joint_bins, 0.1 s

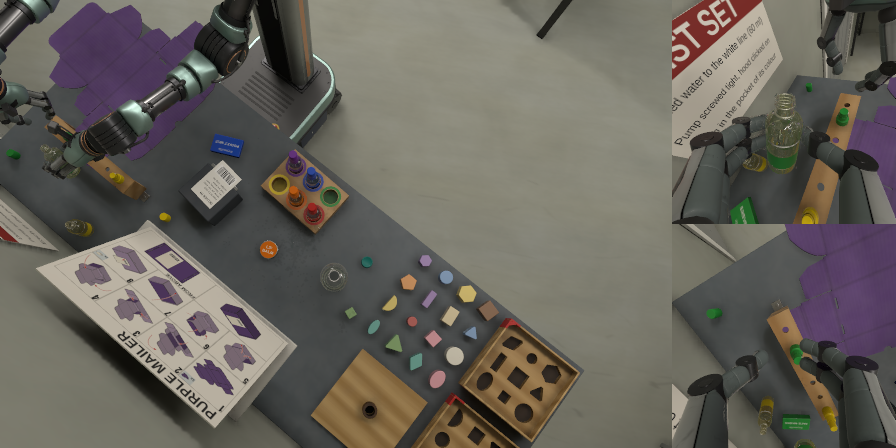R joints 55 -14 44 -9 -100 -145, 656 -100 182, 0 -1 -100, -91 42 0, 34, tips 0 -26 145, 12 25 146, -12 25 147. L joints 31 -7 78 33 -71 17, 696 47 223, 54 -61 -58, -84 -41 -35, 30, tips 0 23 145, 12 -24 146, -12 -24 146. Torso joints 843. Base. Camera 564 768 1303, -13 -10 -99, -62 79 0

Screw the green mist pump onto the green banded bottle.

128 128 128 128 128 128 68 128 128 128 128 128 128 128 128 128 128 128 128 128 128 128 31 128 128 128 128 128 128 128 128 128 128 128 129 128
